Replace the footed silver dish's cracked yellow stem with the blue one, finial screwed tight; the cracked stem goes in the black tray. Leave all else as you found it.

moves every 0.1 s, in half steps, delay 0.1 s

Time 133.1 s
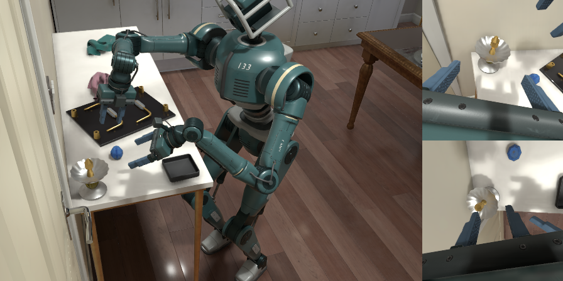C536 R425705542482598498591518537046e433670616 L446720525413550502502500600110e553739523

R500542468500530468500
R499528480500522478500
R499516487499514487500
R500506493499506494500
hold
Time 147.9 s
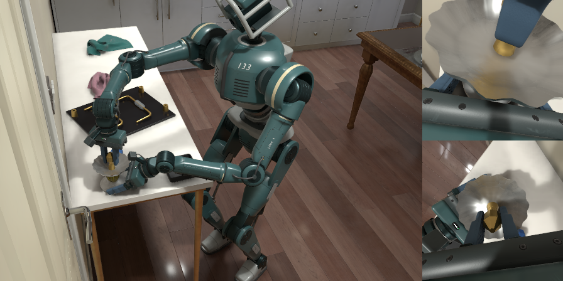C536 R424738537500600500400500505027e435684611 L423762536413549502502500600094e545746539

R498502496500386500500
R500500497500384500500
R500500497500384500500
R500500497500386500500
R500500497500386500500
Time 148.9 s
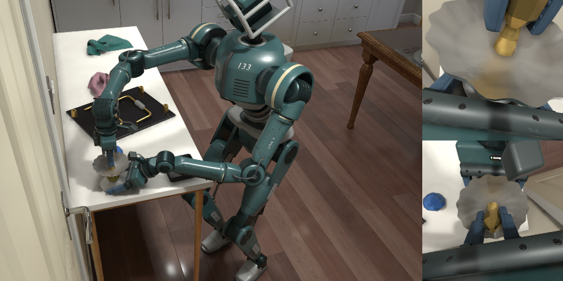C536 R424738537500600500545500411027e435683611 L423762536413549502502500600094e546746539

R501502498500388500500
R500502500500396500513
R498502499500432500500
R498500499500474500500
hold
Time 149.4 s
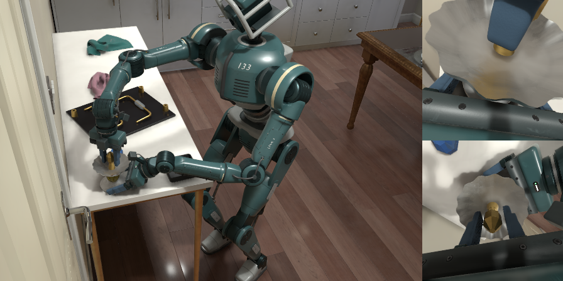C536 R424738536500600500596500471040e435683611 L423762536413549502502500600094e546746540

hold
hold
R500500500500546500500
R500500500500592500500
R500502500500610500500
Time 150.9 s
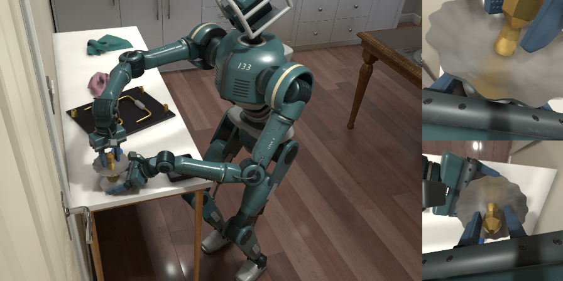C536 R424738536500600500410500457040e435684611 L423762536413549502502500600094e546746540

R500500500502612501500
R500502500502614501500
R500502500499614502500
R500500500499612502500
R500500500500612500500
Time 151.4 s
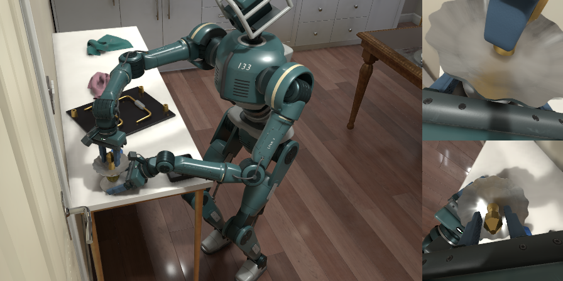C536 R424738537500600500417500556040e435684611 L423762536413549502502500600094e546746540

R500500500500614500500
R500500500500614500500
R498500499500612500500
R498502499500612500500
R500502500500614500500
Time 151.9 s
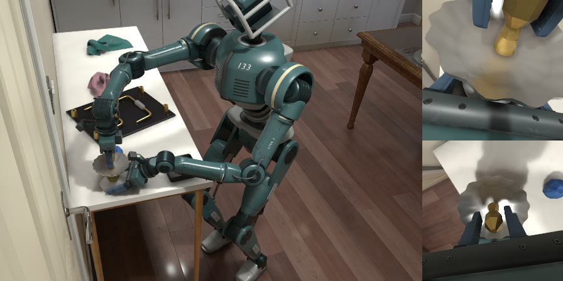C536 R424738536500600500506500600040e435685611 L423762536413549502502500600094e546746540

R500500500500614500500
R500500500500612500500
R500500500500612500500
R500500500500612500500
R500500500500604500460e501510498
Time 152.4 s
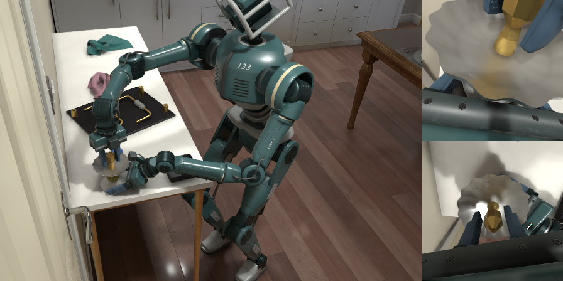C536 R424738536500600500589500545040e435686611 L423762536413549502502500600094e546746540

R500500500500568500500
hold
R500500500500506500500
hold
hold
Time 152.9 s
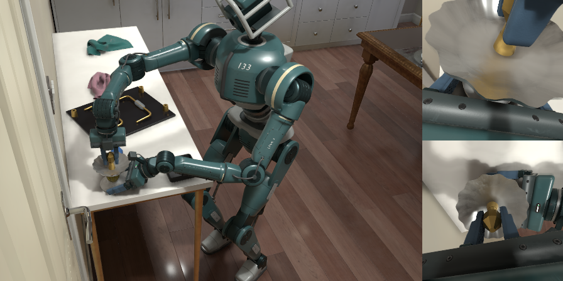C536 R424738537500600500599500515027e435687611 L423762536413549502502500600094e546746540

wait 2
R497500500500454500500
R497500500500408500500
R497500500500388500500
R497500500500386500500
R497500500500386500500
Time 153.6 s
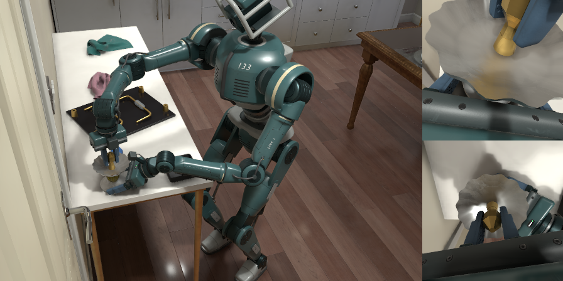C536 R425738537500600500570500571027e435686611 L423762536413549502502500600094e545746540

R496500499500386500500
R496500499500386500500
R497500498500386500500
R497500498500386500500
R495500497500386500500
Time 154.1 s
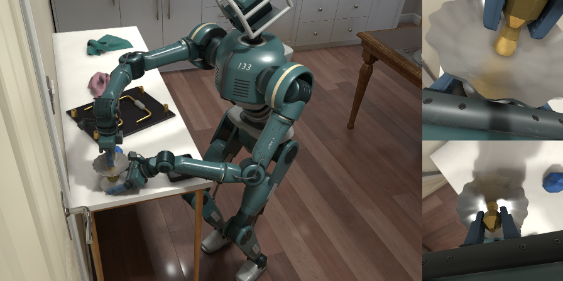C536 R425738537500600500474500597027e435685611 L423762536413549502502500600094e545746539

R495500497500386500500
R495500497500386500500
R498502496500386500500
R498502496500386500500
R498502496500386500500
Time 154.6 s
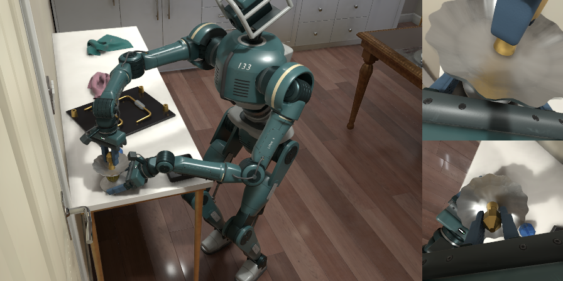C536 R424738537500600500403500526027e435685611 L423762536413549502502500600094e545746539

R498502496500386500500
R499500494500386500500
R499500494500386500500
R501500496500386500500
R501500496500386500500
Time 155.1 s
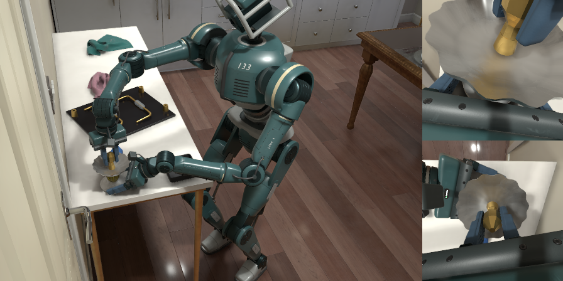C536 R424738537500600500429500430027e435684611 L423762536413549502502500600094e546746539

R501500496500386500500
R501500496500386500500
R502500497500384500500
R501500498500384500500
R501500498500386500500
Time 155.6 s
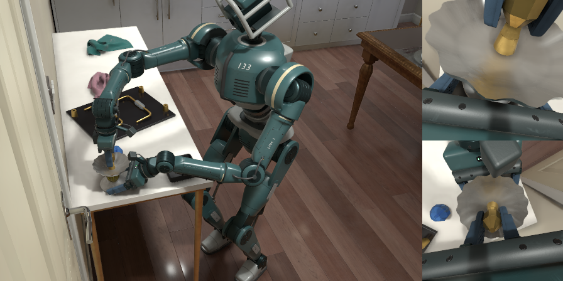C536 R424738537500600500525500403027e435684611 L423762536413549502502500600094e546746540

R501500498500388500500
R501500498500388500500
R500500500500394500513
R500502500500432500500
R500502500500474500500
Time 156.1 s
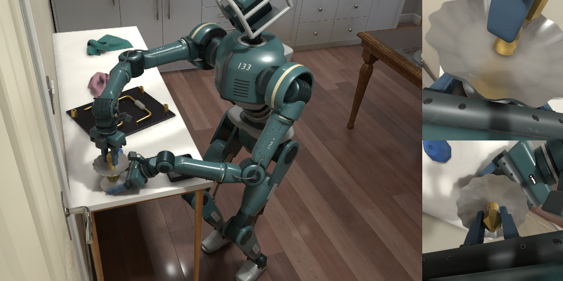C536 R424738536500600500594500467032e435683611 L423762536413549502502500600094e546746540

hold
hold
hold
hold
R500500500500546500500
R500500500500592500500
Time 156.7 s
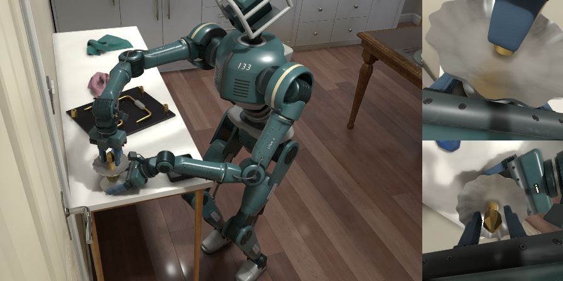C536 R424738536500600500592500460040e435683611 L423762536413549502502500600094e546746540

R500500500500610500500
R497500500500612500500
R498500499500612500500
R500500500500612500500
R500500500500614500500
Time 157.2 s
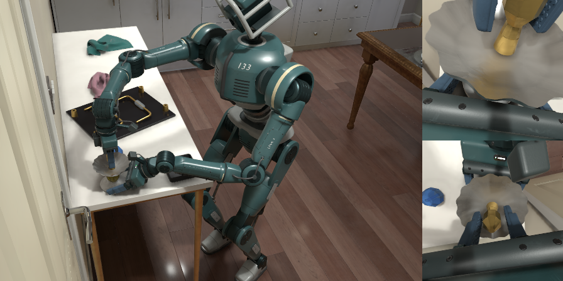C536 R424738537500600500513500401040e435684611 L423762536413549502502500600094e546746540

R500500500500614500500
R500500500500612500500
R500500500500612500500
R498500499500614500500
R498500499500614500500
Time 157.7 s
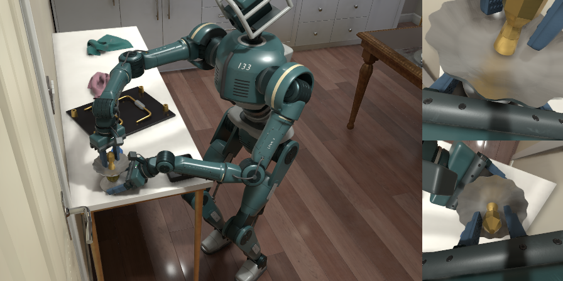C536 R424738537500600500428500431040e435684611 L423762536413549502502500600094e546746540

R500502500500612500500
R500502500500612500500
R500500500500614500500
R500500500502614501500
R500500500502612501500
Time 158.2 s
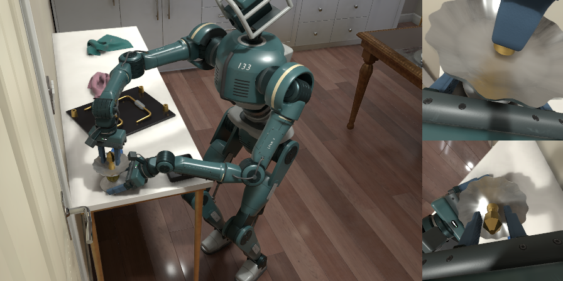C536 R424738537500600500407500538040e435684611 L424762536413549502502500600094e546746540

R500500500500612500500
R500500500499614502500
R500502500500614500500
R500502500500612500500
R500500500500612500500
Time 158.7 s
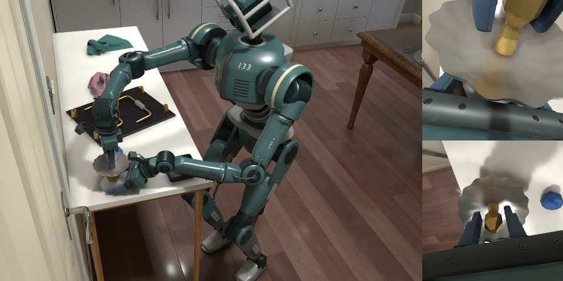C536 R424738537500600500486500599040e435685611 L424762536413549502502500600094e546746540

R500500500500614500500
R500500500500614500500
R498500499502612501500
R498500499500612500500
R500500500500612500500
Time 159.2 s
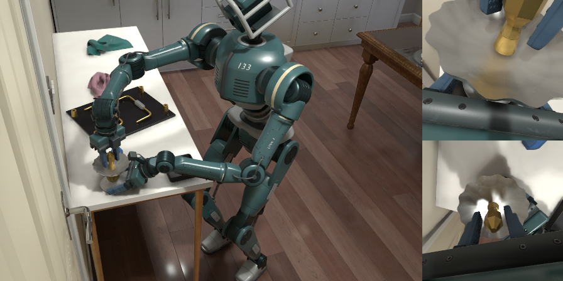C536 R424738536500600500578500562040e435686611 L424762536413549502502500600094e545746540

R499500502500604500460
R500500500500568500500
R500502500500528500500
hold
hold
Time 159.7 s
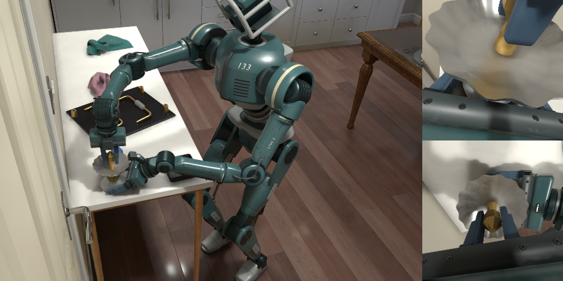C536 R424738537500600500599500516027e435686611 L424762536413549502502500600094e545746540

hold
R498500499
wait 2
R498500499500474500500
R498500499500446500500
R498500499500418500500
R498500499500398500500
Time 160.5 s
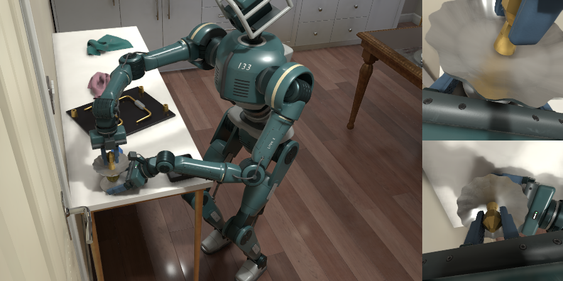C536 R425738537500600500587500549027e435686611 L424762536413549502502500600094e545746540

R498498499500388500500
R497498498500386500500
R497498498500386500500
R497496498500386500500
R497496498500384500500
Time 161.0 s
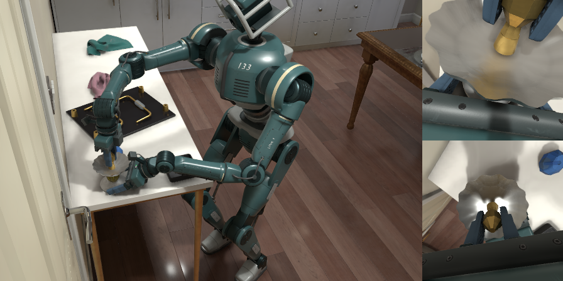C536 R425738537500600500504500600027e435685611 L424762536413549502502500600094e545746540

R497496498500384500500
R497498498500386500500
R497496498498386499500
R497496498497386500500
R498496496497386500500
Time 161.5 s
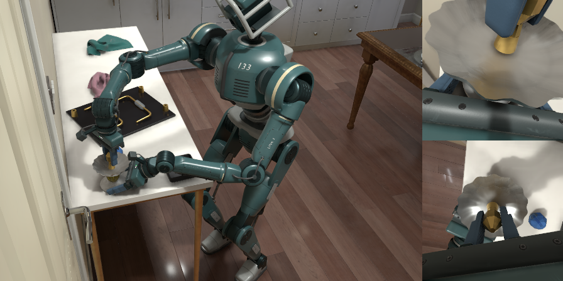C536 R424737537501600500415500553027e435684611 L424762536413549502502500600094e545746540

R500498497499386502500
R500496497500386500500
R498496499498386499500
R500498497498388499500
R498498499498406499500
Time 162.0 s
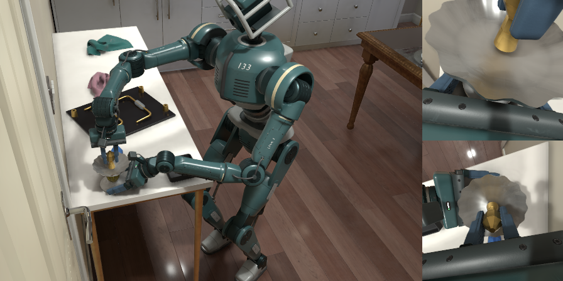C536 R424737537500600500411500454027e435683611 L424762536413549502502500600094e545746540

R500498497500432500500
R500498497500462500500
hold
hold
hold
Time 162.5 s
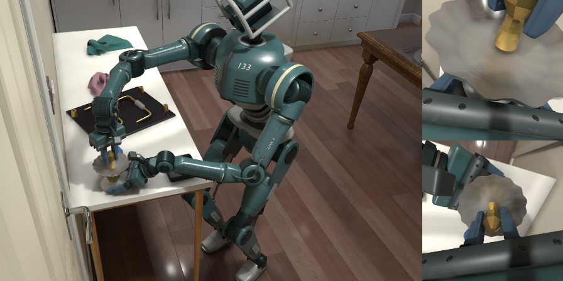C536 R424736537500600501431501428027e435683610 L424762536413549502502500600094e546746540

R500490497
R498478499 L503510502500500497516
R498460503
R492450511500498500500
R478460531500490500500
R459482555500484500500 L503508507
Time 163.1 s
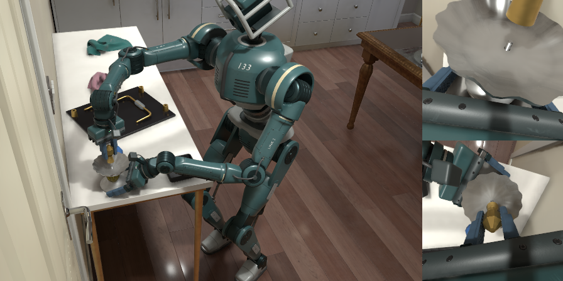C536 R423728538500600500432500426027e433679613 L424762535413549501501500600109e546746540

R447500573500478500500 L507502505
R440508582500476500500 L515494503
R439514584501474498500 L536486498
R440518582501474498500 L556478493500502500460
R448540574500478500500 L577476495496506499460
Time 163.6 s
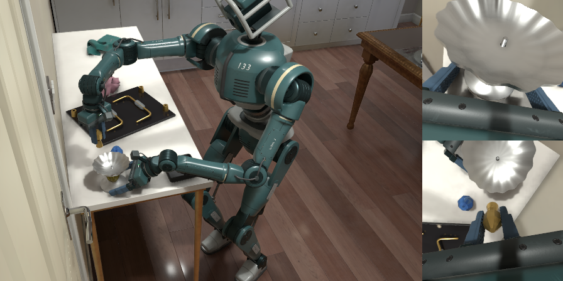C536 R408729558500600500450500414027e425680633 L429760536413550502502500600110e552748538

R459564559500482500500 L587474498487512498460
R475582536 L570470498466526496460
R488588514500496500500 L543468498450540494460
R498580503 L524466497441550493460
R501562498 L517468497438552491460
